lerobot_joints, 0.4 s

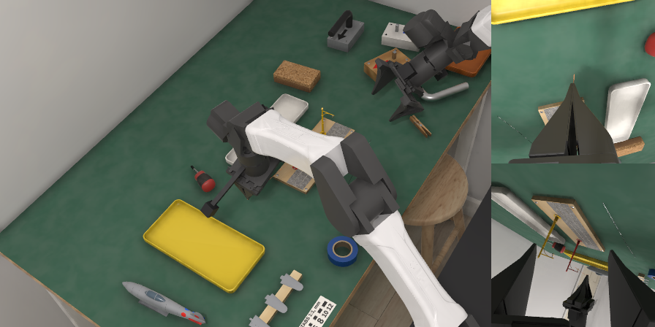R joints 8 8 136 -8 61 -49, 448 -193 90, 55 56 -62, -83 46 -31, 75. L joints 14 50 58 59 77 -76, 566 180 88, 16 -27 -95, 99 0 17, 0. Camera 41 715 1068, 45 -47 -76, -80 -59 -12
{"right_j1.pos": 7.9, "right_j2.pos": 8.0, "right_j3.pos": 135.5, "right_j4.pos": -8.2, "right_j5.pos": 61.4, "right_j6.pos": -49.3, "right_grip.pos": 100, "left_j1.pos": 13.7, "left_j2.pos": 49.8, "left_j3.pos": 57.9, "left_j4.pos": 59.1, "left_j5.pos": 77.0, "left_j6.pos": -76.4, "left_grip.pos": 0}

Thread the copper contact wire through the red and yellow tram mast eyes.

{"right_j1.pos": 7.9, "right_j2.pos": 8.0, "right_j3.pos": 135.5, "right_j4.pos": -8.2, "right_j5.pos": 61.4, "right_j6.pos": -49.3, "right_grip.pos": 100, "left_j1.pos": 18.9, "left_j2.pos": 49.8, "left_j3.pos": 57.9, "left_j4.pos": 58.4, "left_j5.pos": 78.6, "left_j6.pos": -67.1, "left_grip.pos": 0}
